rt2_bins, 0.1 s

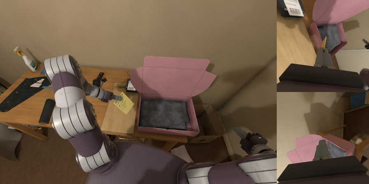R 364 -453 254, 85 17 -49, -48 -9 -87, 0. L 410 255 241, 34 -68 -64, -39 -73 57, 4. Base. Head 14 52. Camera 15 20 870, 60 15 -78, 25 -97 0

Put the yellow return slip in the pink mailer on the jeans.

0 128 127 128 129 128 128 255 128 127 128 128 128 128 255 120 107 132 128 128
